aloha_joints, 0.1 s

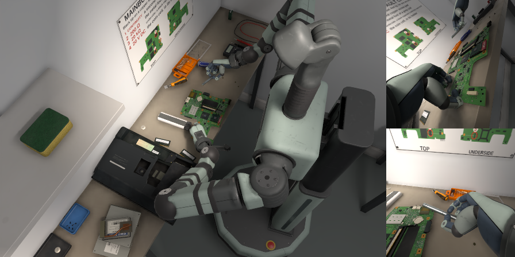R joints -6 106 126 131 -29 16 -46, 382 -317 818, 33 63 -71, 89 -46 0, 0, tips 15 29 90, 16 46 92, 6 37 58, -9 35 51. L joints 76 25 47 122 -31 45 -113, 366 -62 760, 25 -33 -91, -56 72 -41, 12, tips 14 -20 89, 15 -53 91, 5 -36 63, -8 -34 56. Torso joints 673. Base. Camera 153 550 1971, 17 -45 -87, -95 -30 -4
[1.319, 0.444, 0.827, 2.123, -0.548, 0.779, -1.966, 0.15, 0.014, -0.020, 0.089, 0.015, -0.053, 0.091, 0.005, -0.036, 0.063, -0.008, -0.034, 0.056, -0.112, 1.842, 2.194, 2.289, -0.502, 0.287, -0.795, 0.00, 0.015, 0.029, 0.090, 0.016, 0.046, 0.092, 0.006, 0.037, 0.058, -0.009, 0.035, 0.051, 0.673, 0.000, 0.000, 0.000]

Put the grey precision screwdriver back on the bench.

[1.306, 0.439, 0.823, 2.112, -0.566, 0.775, -1.982, 0.19, 0.016, -0.017, 0.090, 0.015, -0.053, 0.091, 0.005, -0.037, 0.062, -0.008, -0.034, 0.056, 0.018, 1.814, 2.304, 2.286, -0.096, 0.430, -0.778, 0.00, 0.015, 0.032, 0.090, 0.016, 0.044, 0.090, 0.006, 0.037, 0.058, -0.009, 0.035, 0.051, 0.672, 0.000, 0.000, 0.000]
